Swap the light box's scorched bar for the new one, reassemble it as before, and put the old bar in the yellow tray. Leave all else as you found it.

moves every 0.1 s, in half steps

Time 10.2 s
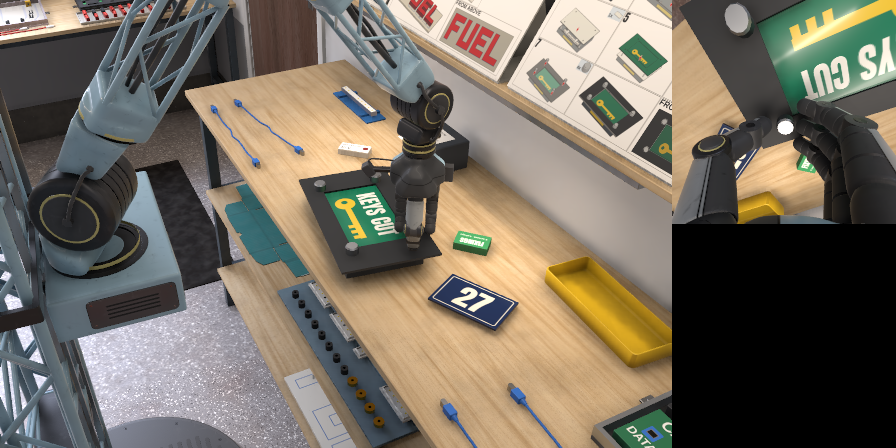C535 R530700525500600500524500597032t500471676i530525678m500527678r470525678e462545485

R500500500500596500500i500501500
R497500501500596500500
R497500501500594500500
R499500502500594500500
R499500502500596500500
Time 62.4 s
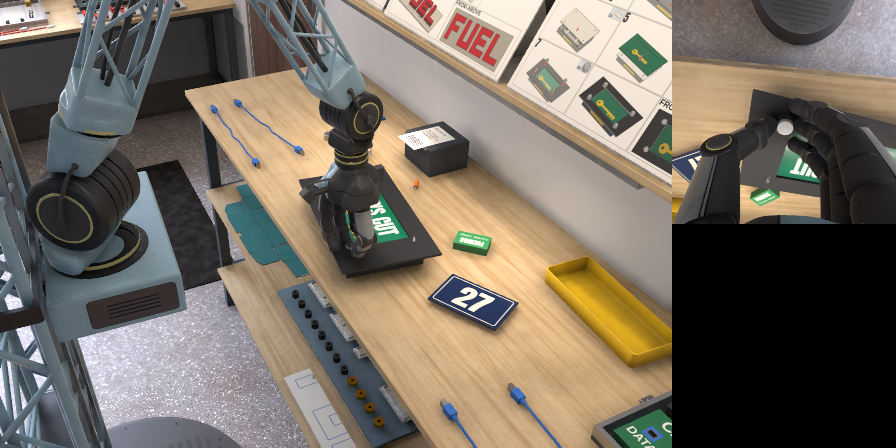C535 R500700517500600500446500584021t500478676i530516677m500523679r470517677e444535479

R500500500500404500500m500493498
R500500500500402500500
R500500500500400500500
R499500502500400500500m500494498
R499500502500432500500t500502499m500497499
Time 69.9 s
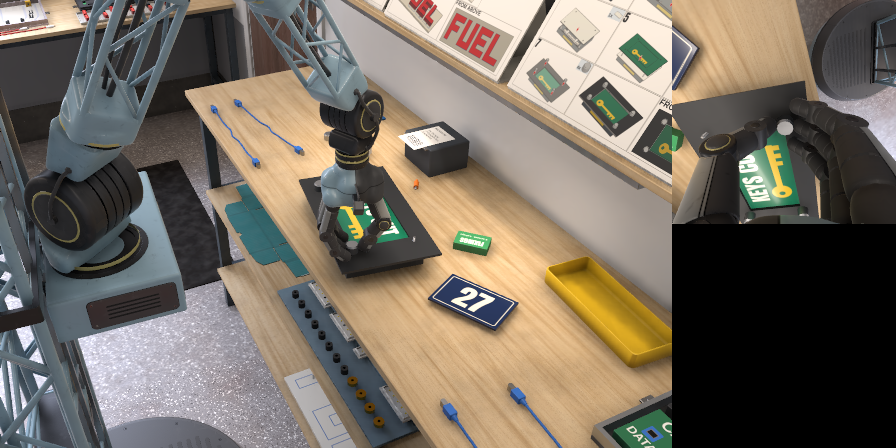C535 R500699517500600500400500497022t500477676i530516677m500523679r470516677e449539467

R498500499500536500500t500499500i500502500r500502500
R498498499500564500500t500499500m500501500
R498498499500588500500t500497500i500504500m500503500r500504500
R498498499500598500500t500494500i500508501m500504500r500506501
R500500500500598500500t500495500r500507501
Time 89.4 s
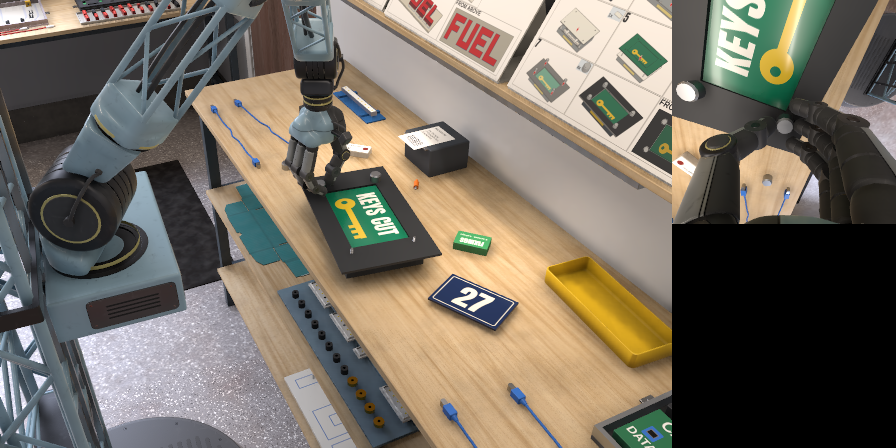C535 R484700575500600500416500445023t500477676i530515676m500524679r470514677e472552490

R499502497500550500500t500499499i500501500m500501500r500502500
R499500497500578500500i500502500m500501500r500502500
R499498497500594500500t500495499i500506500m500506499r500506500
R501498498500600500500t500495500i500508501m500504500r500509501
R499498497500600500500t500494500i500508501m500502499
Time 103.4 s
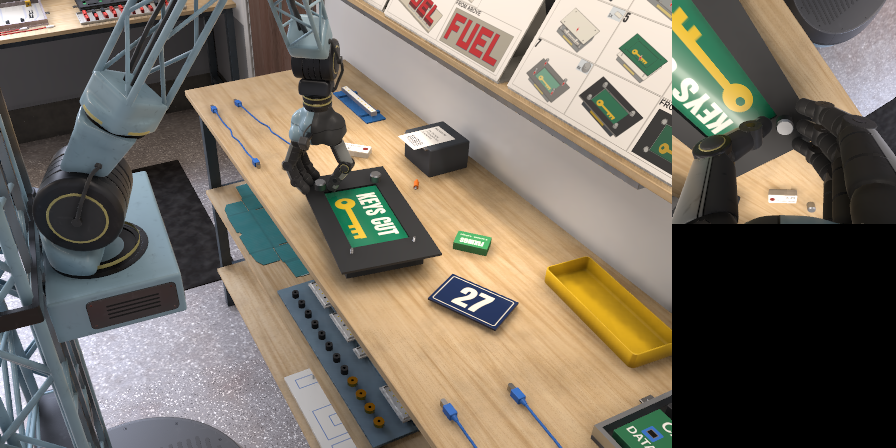C535 R484699575500600500410500543033t500471676i530524678m500527678r470524677e460545500

R498500499499600502500
R498500499500600500500t500501500m500499500
R498498499498600499500r500501501
R498498499498598499500
R500500500500596500500
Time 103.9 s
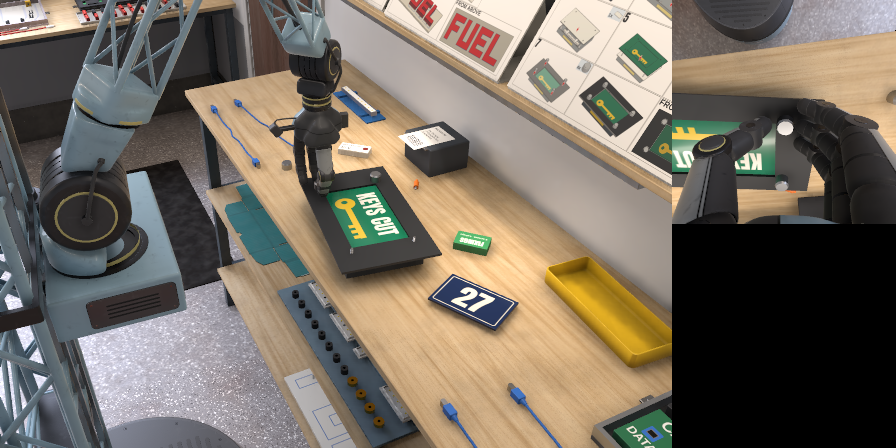C535 R483699574500600500473500596032t500471676i530526678m500526678r470526678e450541509

R498500499500596500500
R497500501500596500500
R497500501500596500500
R499500502500596500500
R499500502500596500500
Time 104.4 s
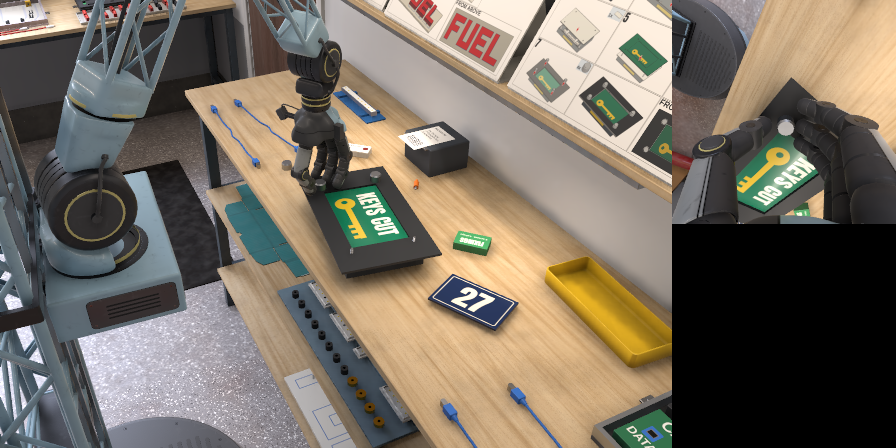C535 R483700575500600500561500580032t500471676i530526678m500526678r470526678e443539516

R499498502500596500500
R500498500500596500500
R500500500500594500500
R499502502499594502500
R501500503499596502500e483500521
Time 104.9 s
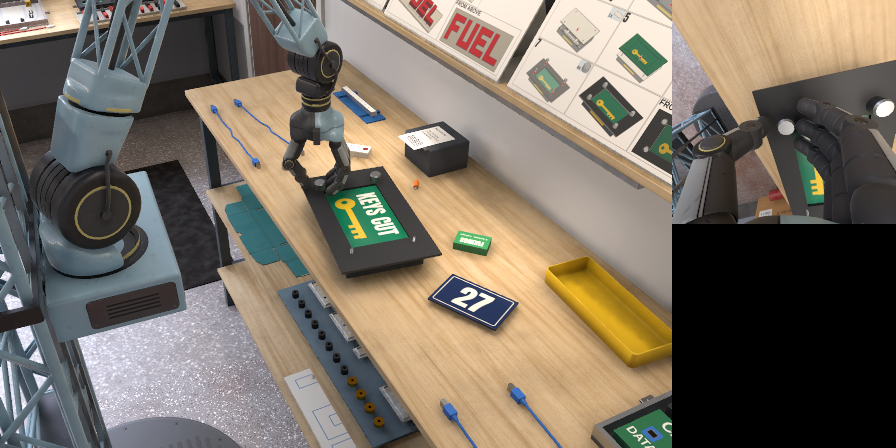C535 R483700575499600500600501492032t500471676i530526678m500526678r470526678e436538522

R502500501498596499500
R500500500498596499500
R499500502500596500500
R502500501500596500500
R502500501500596500500m500499500r500498499
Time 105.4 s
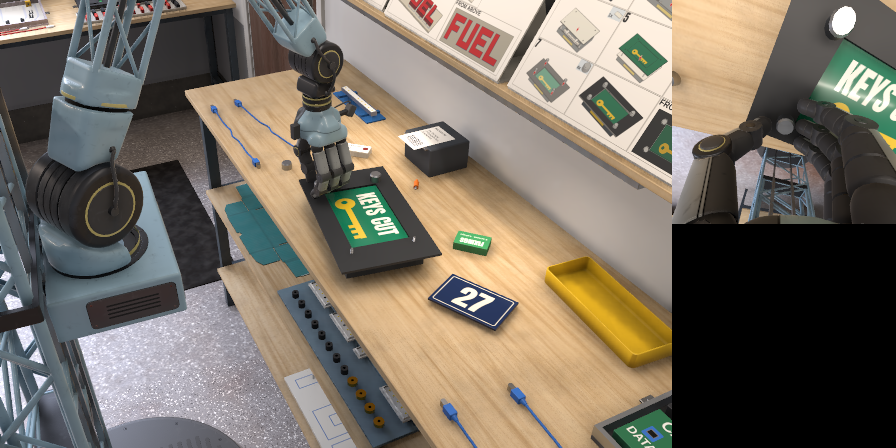C535 R483700575499600500554500416032t500471676i530526678m500526678r470526678e430538529

R502500501498596499500t500504500i500497500m500496500r500495499
R503500499498596499500t500505500i500496500m500495500r500494500
R500500500500580500500m500495500
R500500500500542500500t500505500i500496500m500499500r500496500
R500500500500512500500t500501500i500501500m500499499r500499500
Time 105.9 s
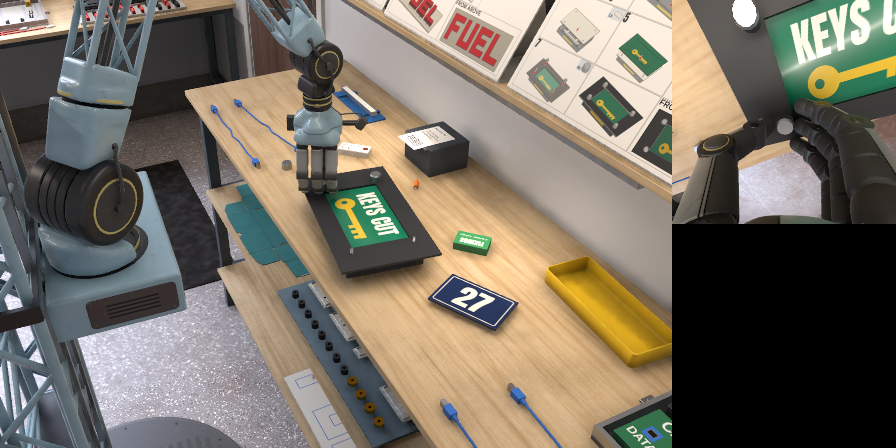C535 R484700575500600500492500400024t500477676i530521678m500524679r470520678e425539534

Rt500503499i500499500m500497499r500499499
Rt500507497i500498499m500494498r500497498
R500500500500484500500t500511496i500495499m500492498r500495498
R500498500500446500500
R498498499500416500500i500496499m500491498r500496500
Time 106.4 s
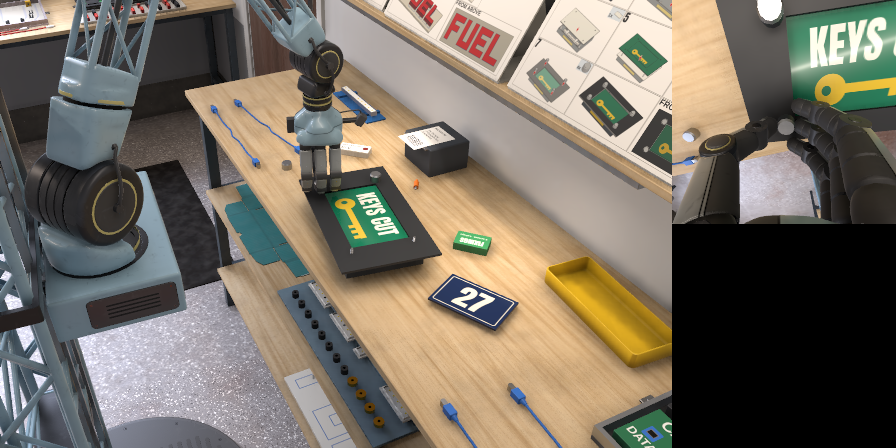C535 R483700576499600500510500400021t500480675i530518677m500523678r470516676e426539533

R499498497501406498500t500509497i500497499m500490497r500497500
R499498497501404498500m500489497
R499498497500404500500
R501498498500404500500t500509497i500499500r500499500e528498469
R501498498502404501500m500489497
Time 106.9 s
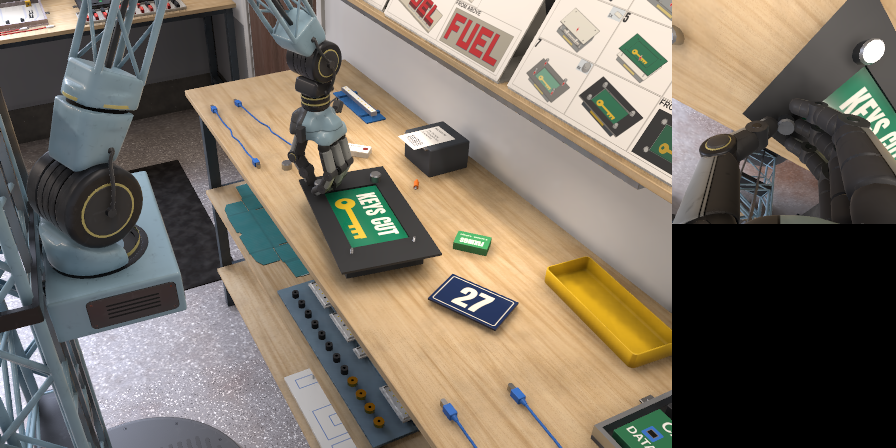C535 R483700575500600499584499446020t500480675i530515676m500523678r470513676e432538526

R501498498502404501500i500499500
R500498500500404500500r500499500
R500498500500404500500
R501498498500404500500
R501498498500404500500t500508498
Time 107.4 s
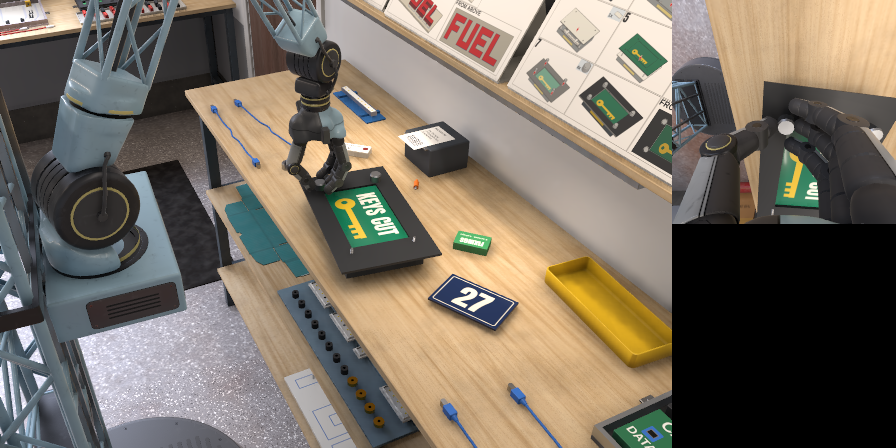C535 R483700575500600500591500542020t500480675i530515676m500523679r470512676e438538520

R500498500500406500500r500501500
R500500500502406501500t500507498i500501501
R500500500501404503500t500506498m500491498
R500498500500404500500t500504499i500502501m500492498r500502501
R500498500500404500500t500503499r500502501
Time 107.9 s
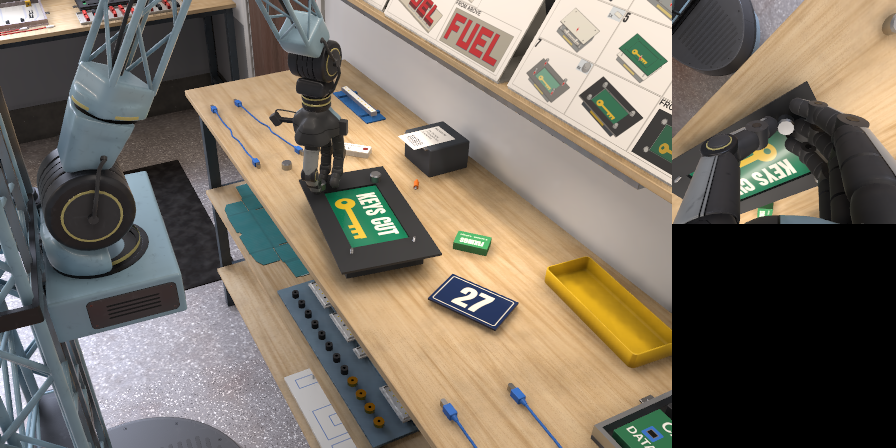C535 R483700574500600500531500595020t500479676i530516677m500523679r470513676e445539513

R500500500500404500500t500503499i500502501m500493498r500502501
R502500501500402500500t500502499r500502501
R500500500500400500500t500502499i500502500m500494498
R500500500500400500500i500502500r500502500
R500500500500400500500i500501500r500501500e540516463
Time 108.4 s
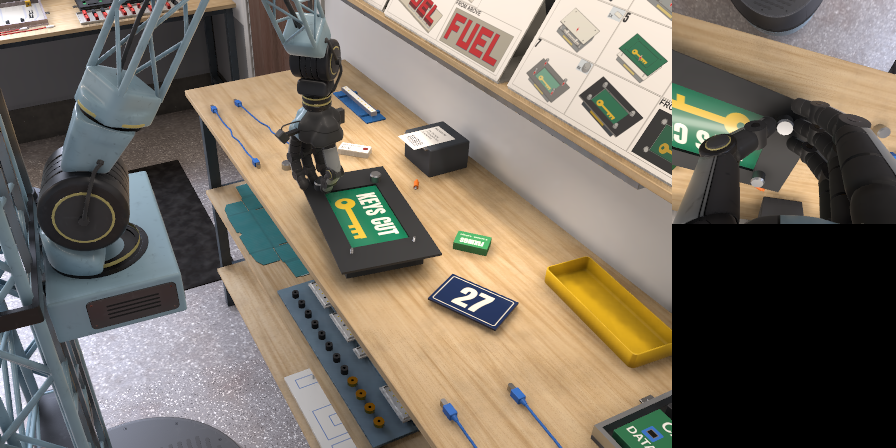C535 R484700575500600500434500576021t500478676i530518677m500522679r470516678e453542506

R500500500500400500500t500505499m500494498
R502500501502400501500t500508497i500498499m500493497r500498499
R500500500499402502500t500509497i500497499m500492497r500497499
R500500500500402500500
R499498502500400500500
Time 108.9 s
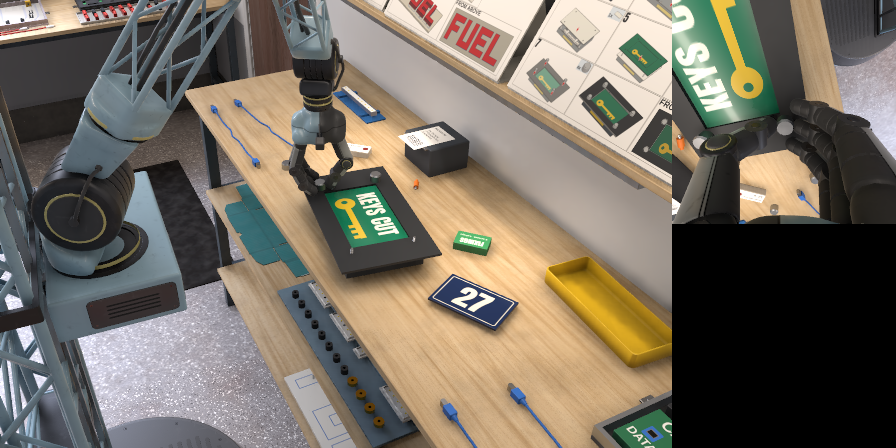C535 R484700575500600500400500491020t500479676i530516677m500522678r470514677e464547496

R499498502500402500500m500491498
R499500502500406500500t500507498m500493498
R498498499502440501500t500503499m500497499
R498500499502484501500t500499500i500501500m500500499r500501500
R498500499500514500500t500499500
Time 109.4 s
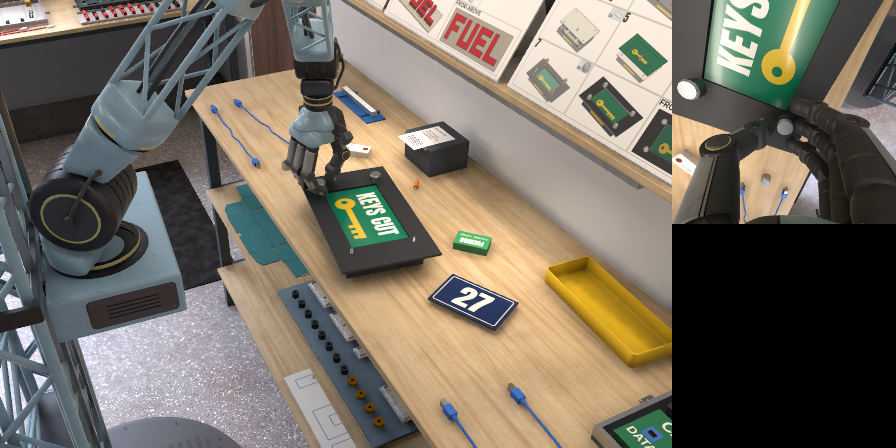C535 R484700575500600500418500442023t500477676i530516677m500523678r470513677e472553490

R498500499499532502500t500499500i500502500m500501500r500502500
R498498499500558500500t500499500i500502500m500501500r500502500
R499498497500584500500t500498500i500503500m500503500r500503500
R498498499500598500500t500495500i500506501m500505500r500507501
R501500498499602502500t500494500i500507501m500504500r500509501
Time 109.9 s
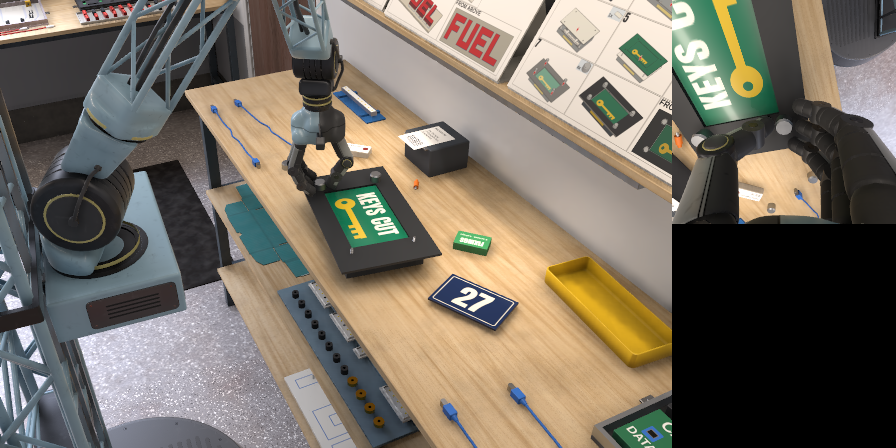C535 R484699575500600500400500498028t500475676i530519677m500526678r470517677e464547496

R501500498500600500500i500506501m500501500r500508501
R499500497498600499500t500499500m500499500
R498498499498600499500
R500498500500600500500r500502501
R498500499500600500500i500501500r500501500
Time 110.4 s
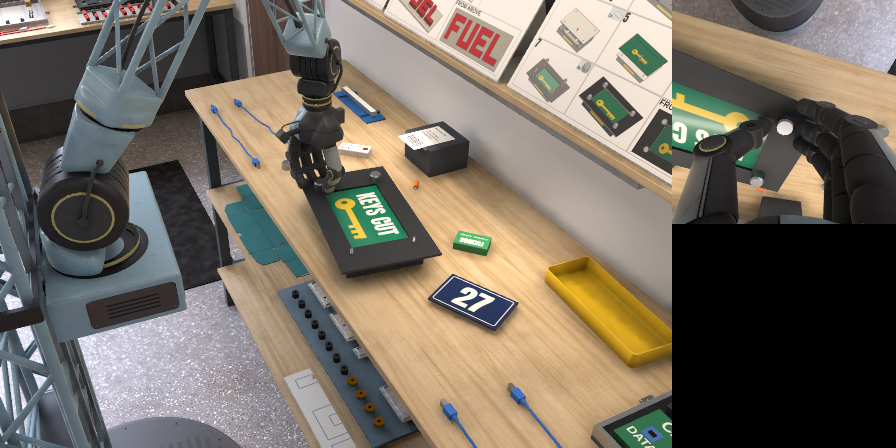C535 R484699574500600500449500586032t500471676i530525678m500527678r470525678e453542506

R498500499500598500500r500501500
R497500501500598500500
R498500499500596500500
R498498499500596500500
R499500502499596502500
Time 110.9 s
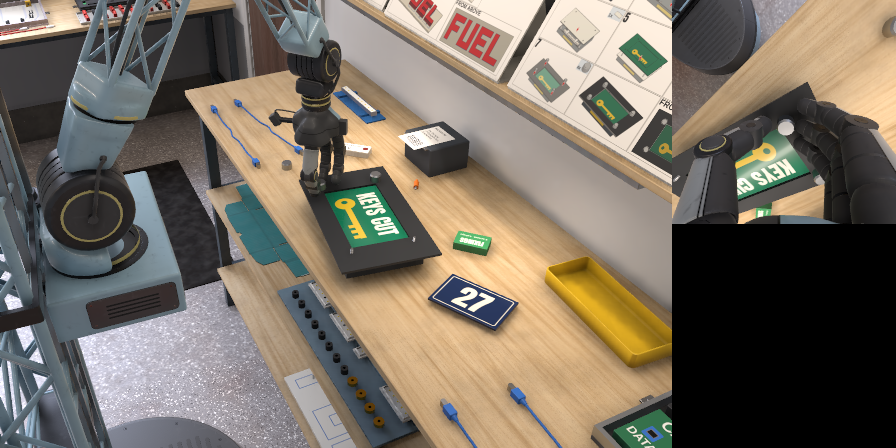C535 R483699574500600500530500595032t500471676i530526678m500527678r470526678e445539513

R499500502499596502500
R499500502500596500500e480496519
R499498502500594500500
R500500500500594500500
R499500502498596499500
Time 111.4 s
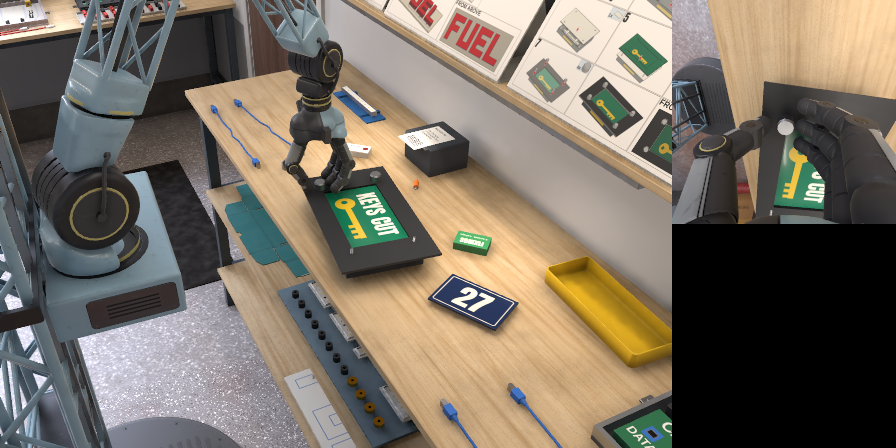C535 R483700575499600500596501526032t500471676i530526678m500527678r470526678e439538519

R499500502498596499500
R501500503500596500500
R502500501500596500500
R500500500500596500500
R500500500500596500500
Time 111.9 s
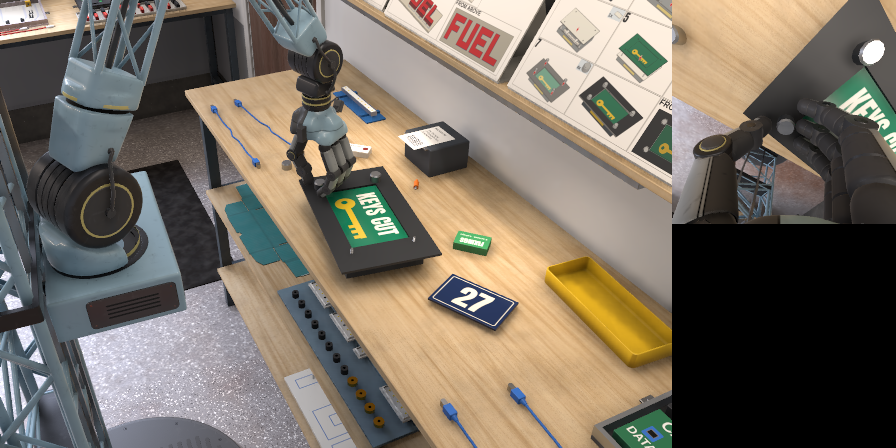C535 R483699575499600500579501439032t500471676i530526678m500527678r470526678e433538526

R502500501500596500500
R502500501498596499500t500502500m500498500r500499500
R500500500498594499500t500505500i500496500m500495500r500496500
R500500500500594500500t500506500m500494500r500495500
R503500499500578500500t500506500i500496500m500498500r500495500
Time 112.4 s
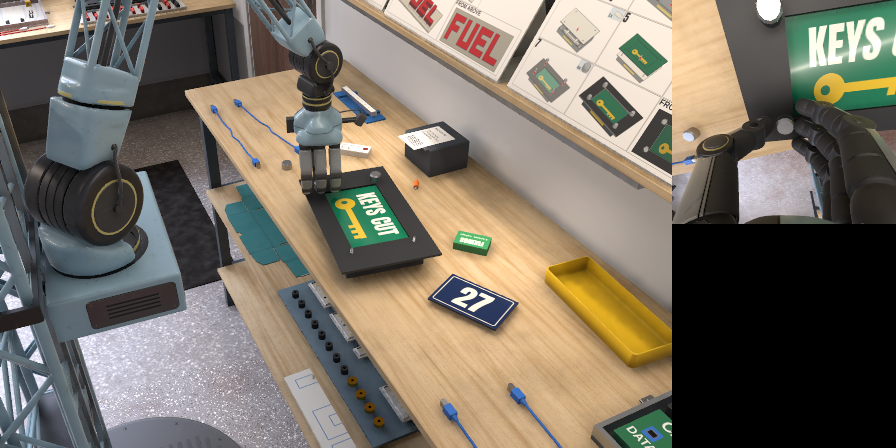C535 R483699575500600500510500400026t500475676i530523678m500524679r470523678e426539533

R502500501500540500500i500496500m500500499r500495500
Rt500502499i500501500m500498499r500499500
Rt500505497i500499499m500494498r500498499
Rt500510496i500497499m500491498r500497498
R500500500500482500500t500511496i500495499m500491498r500496498
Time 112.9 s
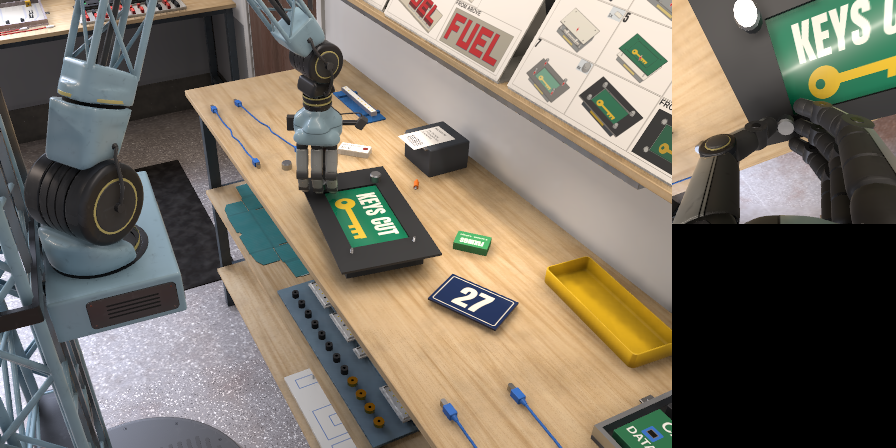C535 R484700576500600500494500400021t500479675i530520677m500523678r470518677e425539534

R498498499500444500500m500491498
R499498497500414500500i500497499m500490497
R499498497500404500500t500510497m500489497r500498500
R499498497500404500500
R499498497500404500500i500499500
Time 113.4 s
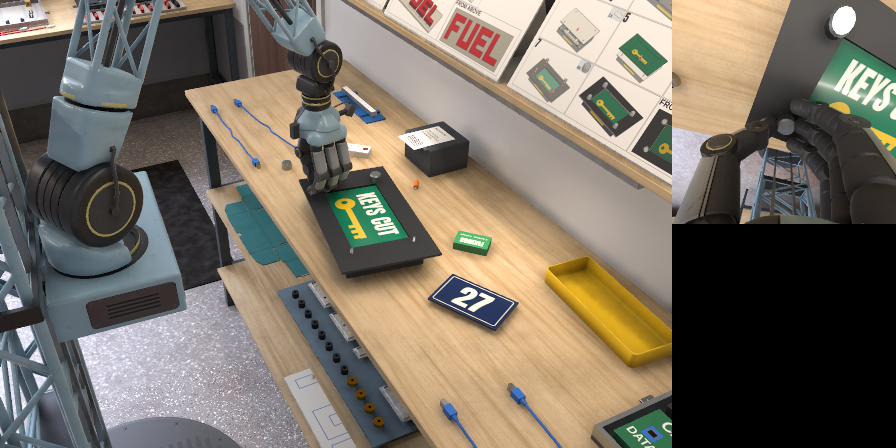C535 R483700575500600499568500426020t500480675i530516676m500523679r470515676e430539529

R499498497502404501500m500488497r500499500
R501498498502404501500i500499500e529498467
R501498498500404500500t500509497
R501500498500404500500t500508497m500490497
R501500498502404501500t500507498i500501501m500491498r500501501
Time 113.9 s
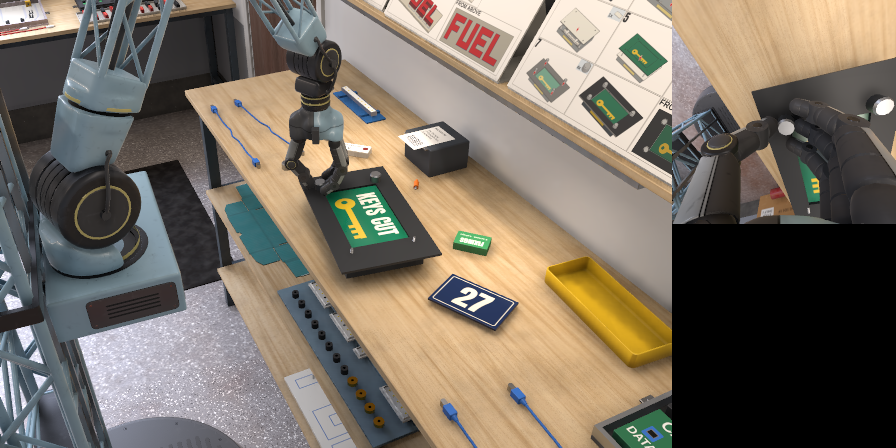C535 R483700575500600499600500509020t500480676i530516676m500523679r470514676e436538522

R501498498502404501500t500506498i500502501
R500498500500404500500t500505498m500492498r500502501
R500500500500404500500t500505498
R500500500502404501500t500503499i500502501m500493498
R500500500502404501500r500502501
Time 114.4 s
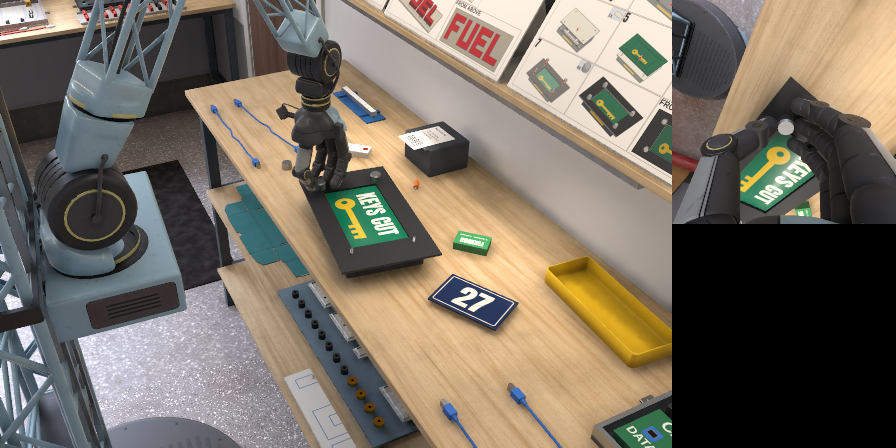C535 R483699574500600500561500579021t500479676i530517677m500523679r470516677e442539516

R500500500500404500500t500503499r500502500
R500500500500404500500
R500500500500404500500i500501500
R500500500500402500500m500493498
R500500500500402500500t500506498i500500499m500492497r500499500
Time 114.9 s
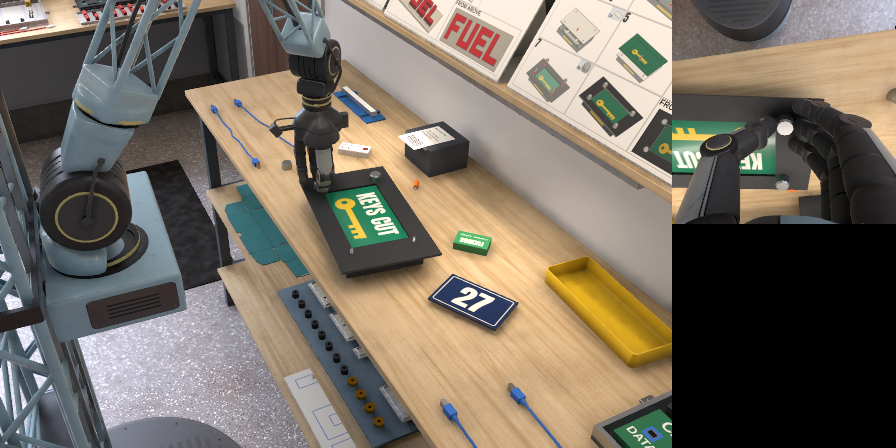C535 R483699575500600500466500594021t500478676i530519678m500522679r470518677e450541509

R500500500500400500500t500507497i500499499e539514465
R500500500500400500500t500508497i500498499m500492497r500498499
R500500500500400500500t500509497
R500500500500400500500t500510497i500498500m500491497r500498500
R500498500500400500500t500511497i500498500m500490497r500498500
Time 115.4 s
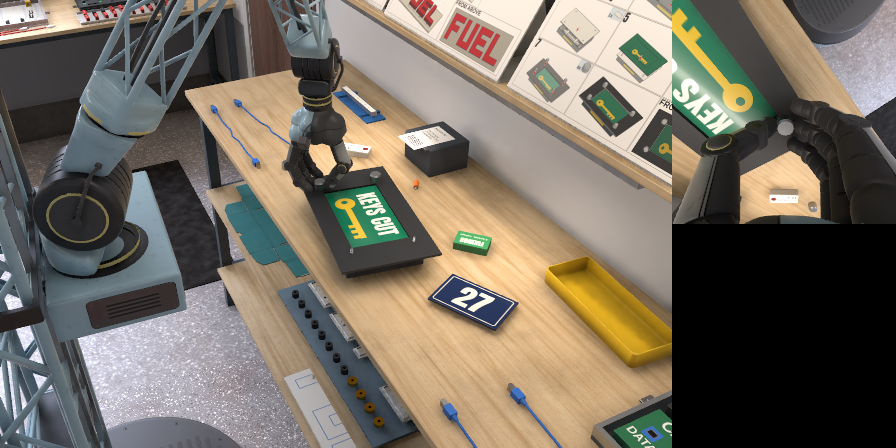C535 R484699575500600500404500526020t500480676i530517677m500523679r470516677e460545500

R500500500500400500500
R499500502500400500500t500508497m500491497
R497500501499400502500t500506498i500501500m500492497r500501500
R498500499499408502500t500503499i500502501m500493498r500502501
R498498499500444500500t500503499i500503501r500503501
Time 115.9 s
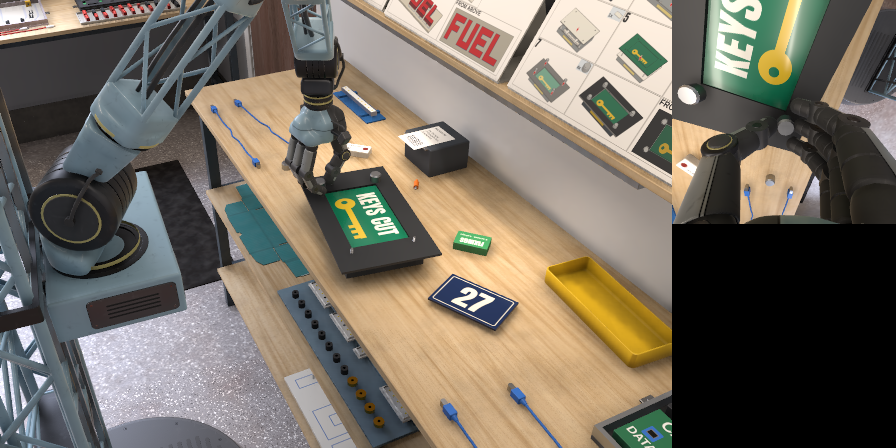C535 R484699575500600500419500442020t500479676i530517677m500523679r470516677e471552491

R498496499500480500500t500502499
R498492499
R501492498
R500494500t500505499m500493498
Rt500506498i500499499m500492497r500499499
